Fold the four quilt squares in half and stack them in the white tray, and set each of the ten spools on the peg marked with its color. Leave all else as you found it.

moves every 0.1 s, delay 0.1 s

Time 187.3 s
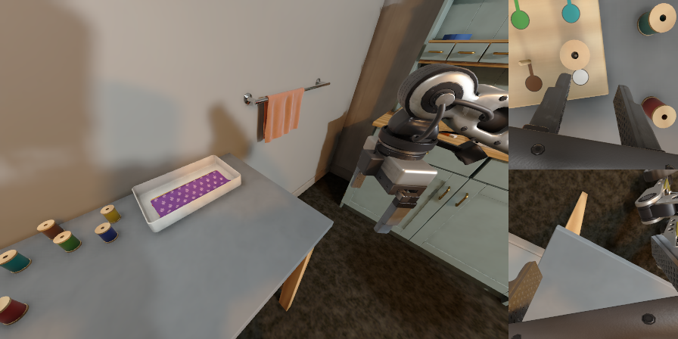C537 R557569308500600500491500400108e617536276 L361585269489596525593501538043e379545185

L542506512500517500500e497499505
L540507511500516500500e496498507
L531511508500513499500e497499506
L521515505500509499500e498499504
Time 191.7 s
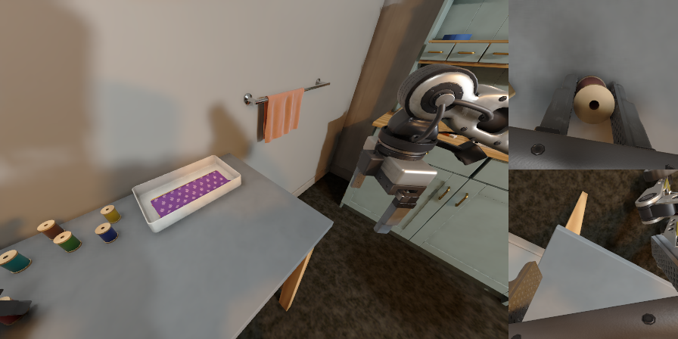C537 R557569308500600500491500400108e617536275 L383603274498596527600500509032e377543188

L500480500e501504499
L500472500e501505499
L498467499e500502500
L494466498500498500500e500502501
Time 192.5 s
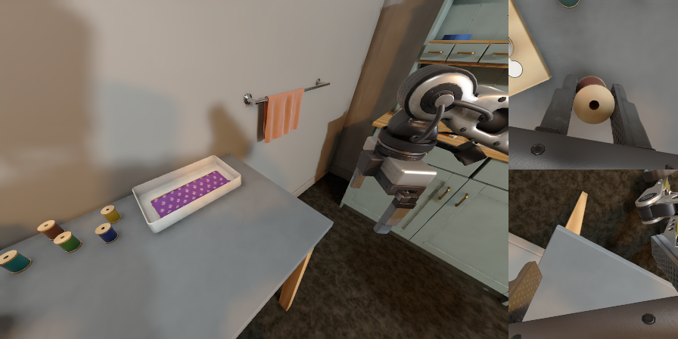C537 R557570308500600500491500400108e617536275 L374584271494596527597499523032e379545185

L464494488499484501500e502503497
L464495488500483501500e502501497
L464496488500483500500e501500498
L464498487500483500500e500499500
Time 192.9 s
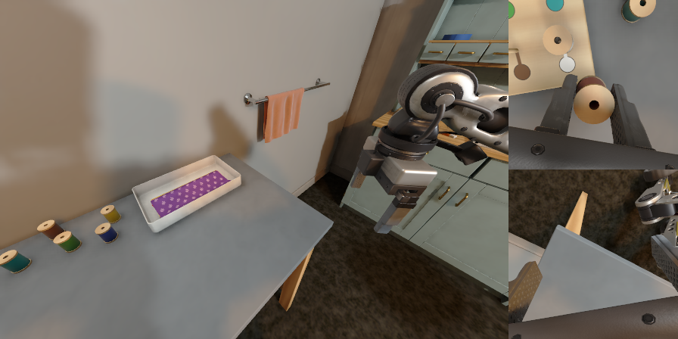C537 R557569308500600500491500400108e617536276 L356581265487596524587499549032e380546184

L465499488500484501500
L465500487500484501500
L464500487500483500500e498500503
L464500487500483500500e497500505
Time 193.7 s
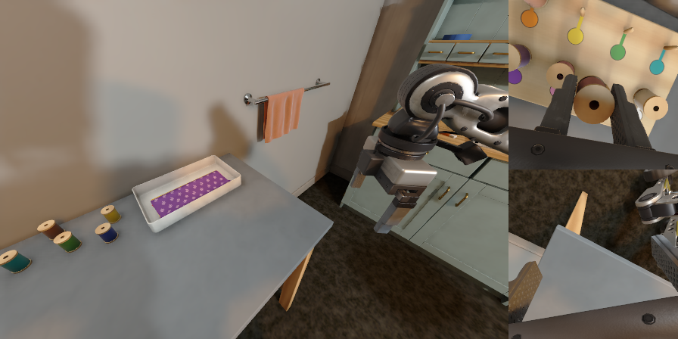C537 R556569308500600500491500400108e617536276 L325581253477596515552499585032e377544187

L465499487500483500500
L465500486500484500500e493498514
L465500487500484501500
L465501487500484501500
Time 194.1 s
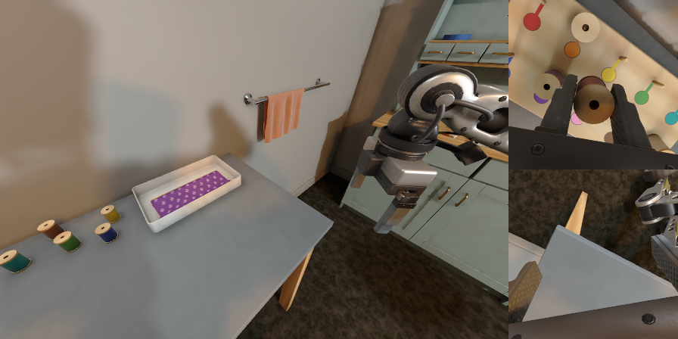C537 R557569308500600500491500400108e617536275 L311581248475596510532499595032e374542193

L465501486499483501500
L466501487499483500500
L466501488500484500500
L468504488500485501500
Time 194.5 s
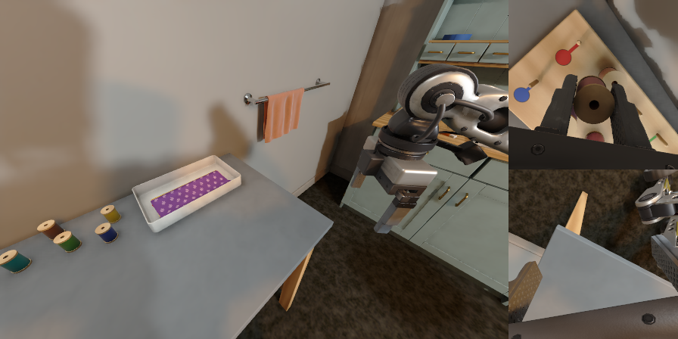C537 R557569308500600500491500400108e617536275 L294581242473596502504499600032e370538204

L477511491500489501500
L487517496500494501500
L494516498
L499511499
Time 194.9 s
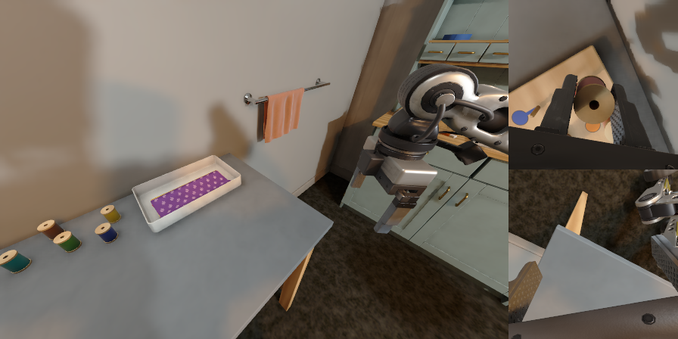C537 R557569308500600500491500400108e617536275 L287586239473596499493499600032e369536212

L500505500
L500502500
hold
hold
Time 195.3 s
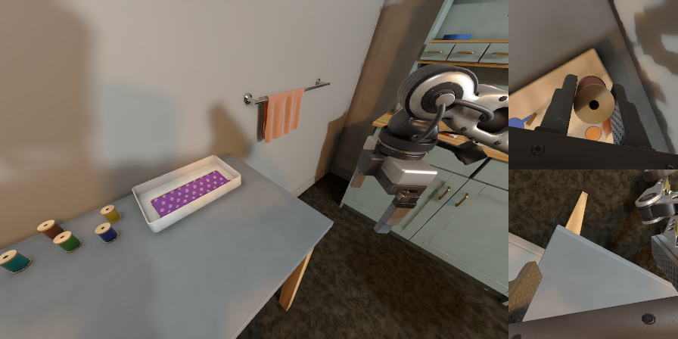C537 R557569308500600500491500400108e617536275 L287589239472596499493499600032e369536212

hold
L501501501
L501503502
L501504501
L500504501
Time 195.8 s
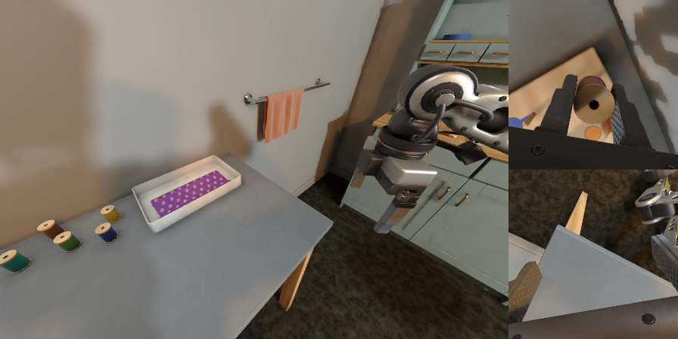C537 R557569308500600500491500400108e617536276 L288590239472596499493499600032e369536211

L500505500
L500505500
L500505500
L500505500
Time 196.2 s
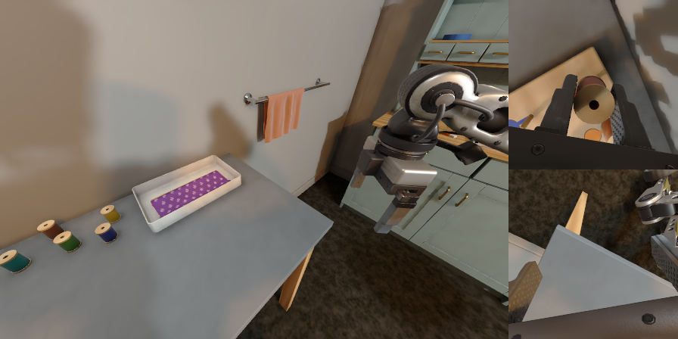C537 R556569308500600500491500400108e617536276 L287592239472596499493499600032e369536212

L500506500
L500506500
L500505500
L500505500
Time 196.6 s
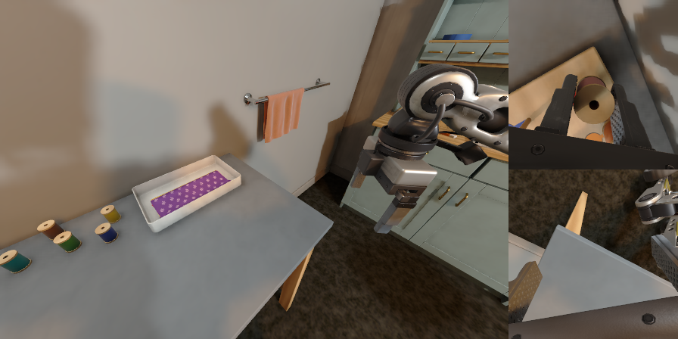C537 R557569308500600500491500400108e617536276 L287594239472596499493499600032e369536212

L500505500
L500506500
L500506500
L500505500
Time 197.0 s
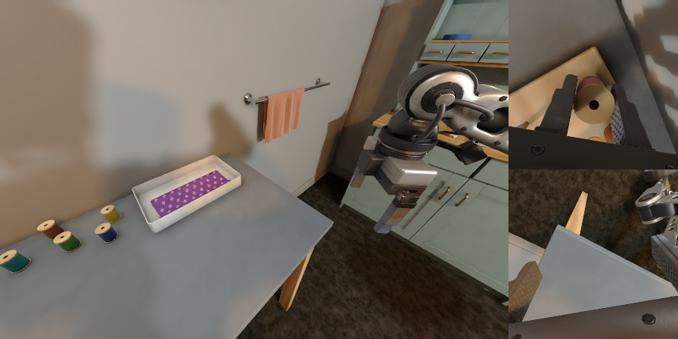C537 R557569308500600500491500400108e617536276 L287597239472596499493499600032e369536212

L500503500
L500502501
hold
L500500500
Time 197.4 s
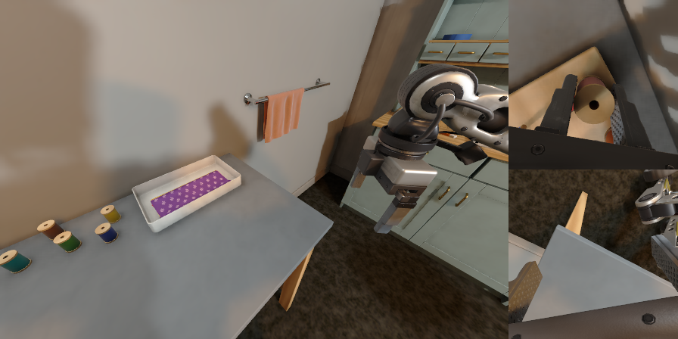C537 R557569308500600500491500400108e617536276 L287598239472596499493499600032e369536213

hold
hold
L500500500500500500511
hold
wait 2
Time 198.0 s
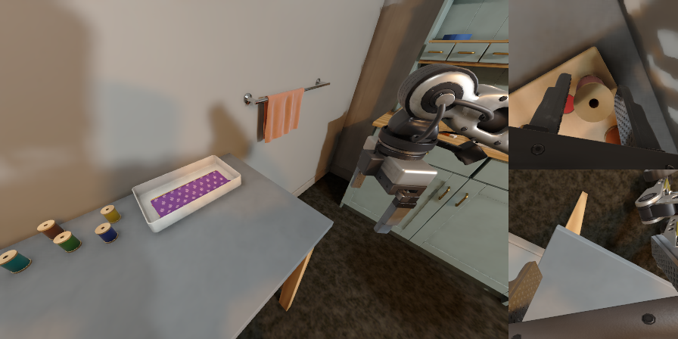C537 R557569308500600500491500400108e617536276 L287598239472596499493499600043e369536213

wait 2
L500498500
L500494500
L501487500
L501477500
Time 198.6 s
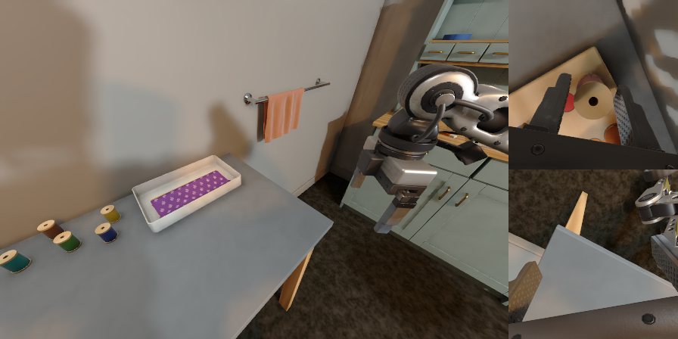C537 R557569308500600500491500400108e617536276 L288595240472596499493499600043e369536212

L504473503500501500500
L513477509500504500500
L516484511499506500500e504506486
L509492506
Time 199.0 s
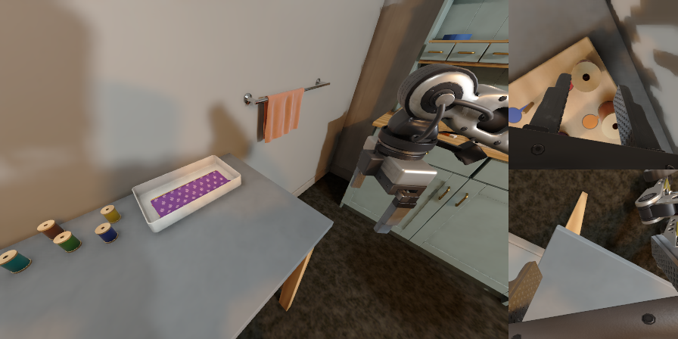C537 R556569308500600500491500400108e617536276 L292584243472596500499500600043e370537207

hold
hold
hold
L516499511500506500500
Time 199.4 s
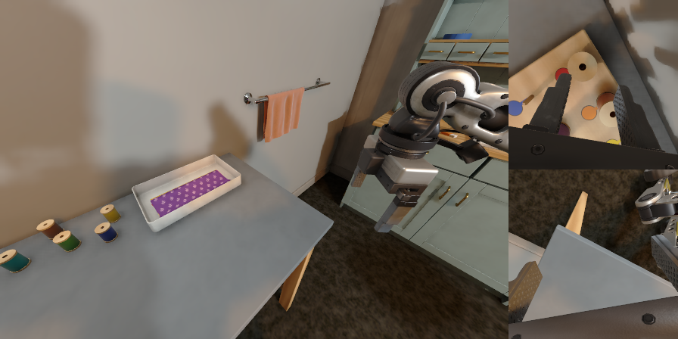C537 R556569308500600500491500400108e617536276 L292584243472596500499500600043e370537207

L531498521500511500500
L537497524500512500500
L537498524500512500500
L537499525500513499500e504505490
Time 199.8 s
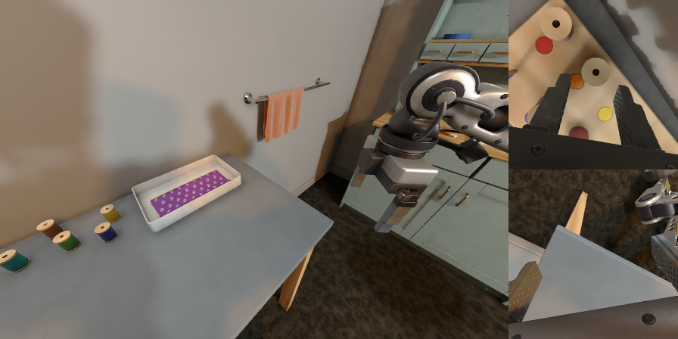C537 R557569308500600500491500400108e617536276 L307583253472596505516500599043e372539198

L537500525500513499500e503505493
L537501525500513500500e502503495
L537501525500513500500e501500497
L536500524500512499500e500499500
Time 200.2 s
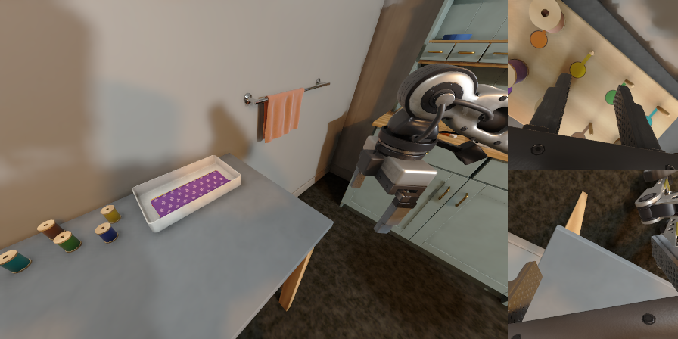C537 R557569308500600500491500400108e617536276 L325584265473596510538501593043e373540196

L536500524500512499500e499500503
L537500525500513499500e498499505
L537500525500513499500e497498508
L537500525500512500500e497499509
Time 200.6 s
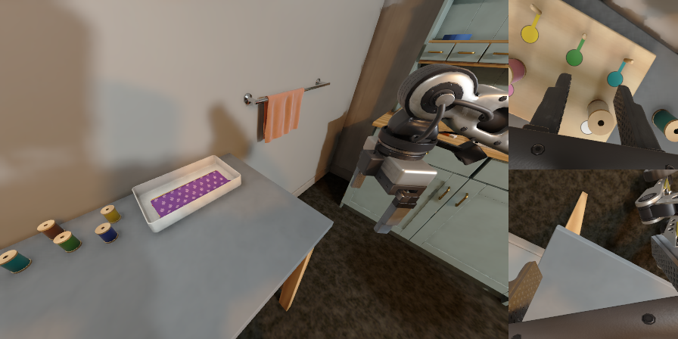C537 R557569308500600500491500400108e617536276 L339583274476596514553501585043e372540198

L537500524500512500500
L536500524500513499500
L536501524500513499500
L537500525500512500500
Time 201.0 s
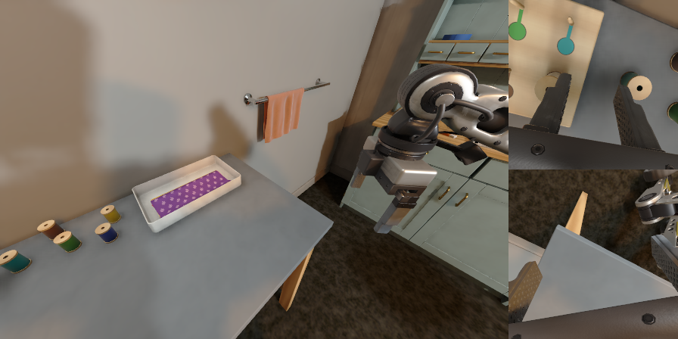C537 R556569308500600500491500400108e617536276 L356584285479596518568501573043e371538203

L537500525500512500500
L537500524500513499500
L537500524500513499500
L536501524500512500500
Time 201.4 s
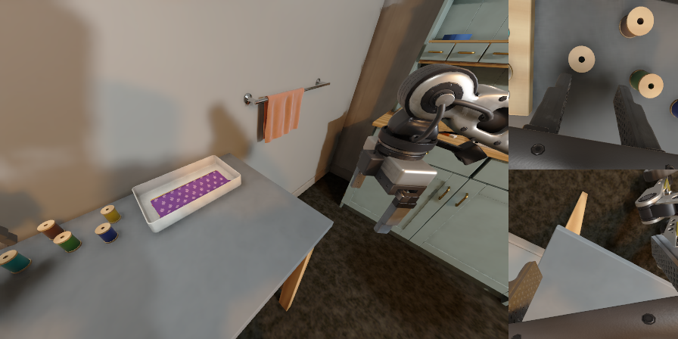C537 R557569308500600500491500400108e617536276 L372584296483596522581501559043e369535213

L536503524500512500500
L537504524501512500500
L537505524501512499500
L536506523500513499500
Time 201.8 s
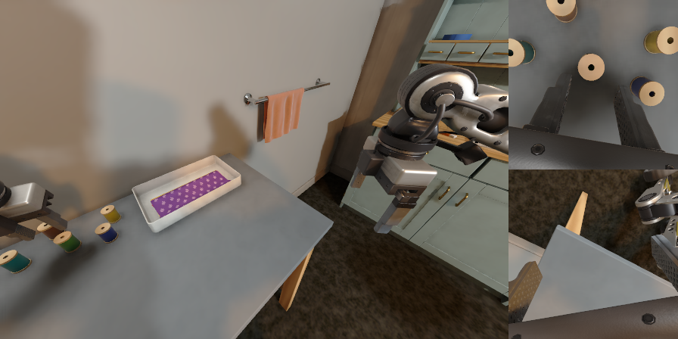C537 R557569308500600500491500400108e617536276 L388586306488596525590500543043e368533226

L534507522500512500500e504493531
L527511518500509500500e504494526
L518514512500506500500e503499518
L509514505e502500509
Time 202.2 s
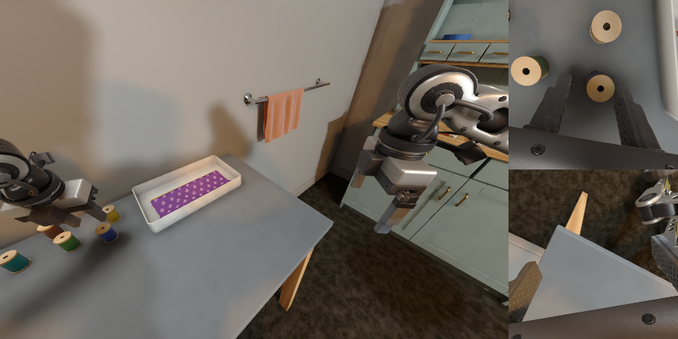C537 R556569308500600500491500400108e617536275 L400590314491596526595501530043e370532237

L503511502e500500502
hold
L500502499500501500500
hold
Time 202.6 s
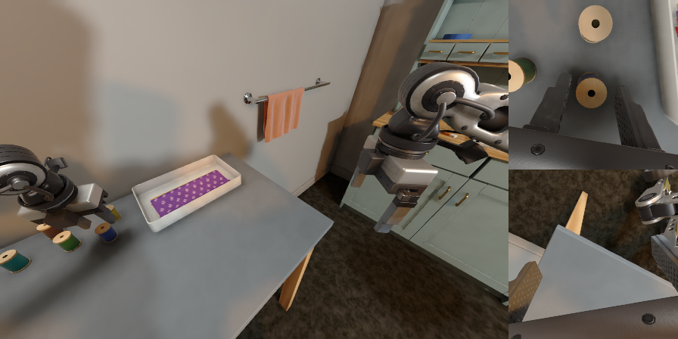C537 R557569308500600500491500400108e617536276 L401593315492596526596501529043e370531238

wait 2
L500501500
L500503500
L500504500
L500505500
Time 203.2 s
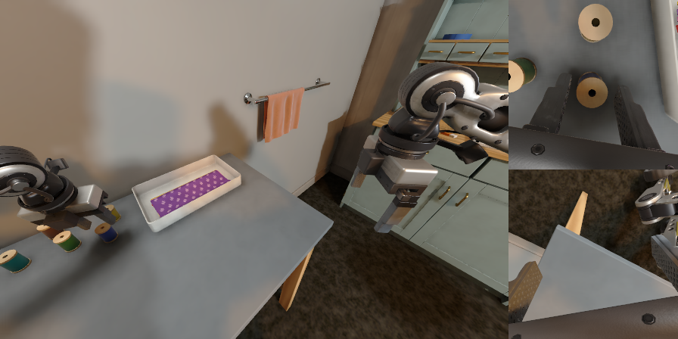C537 R556569308500600500491500400108e617536276 L401594314492596526596501529043e370532238

L500505500
L500505500
L500506500
L500506500
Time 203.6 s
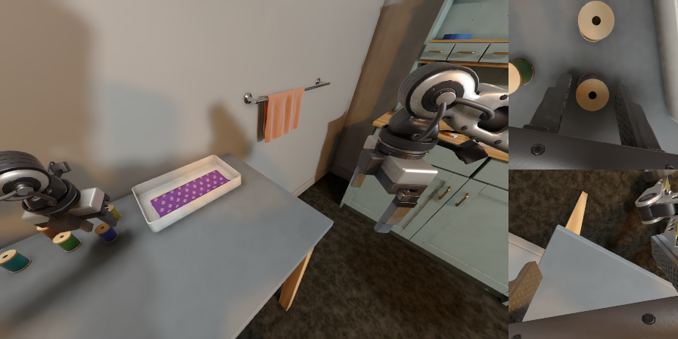C537 R556569308500600500491500400108e617536276 L401596314492596526596501528043e370532238

L500506500
L500506500
L500506500
L500505500
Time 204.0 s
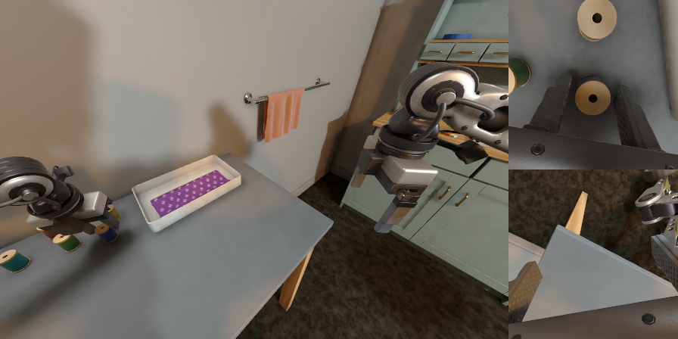C537 R557569308500600500491500400108e617536276 L401599314492596526596501529043e370533239

L500505500500499499500
L500506500
L500506500
L500505500
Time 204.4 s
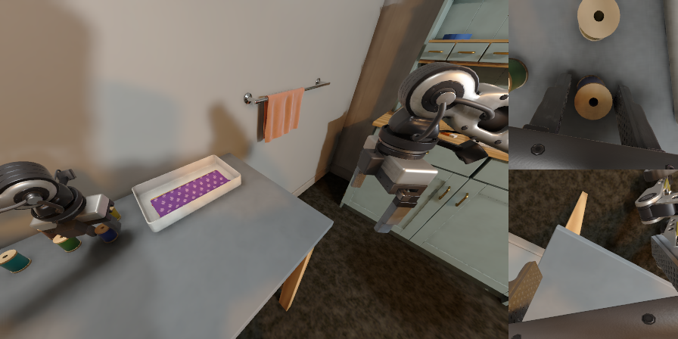C537 R557569308500600500491500400108e617536276 L401601314492596526596500529043e370533239

L500505500
L500504500
hold
hold
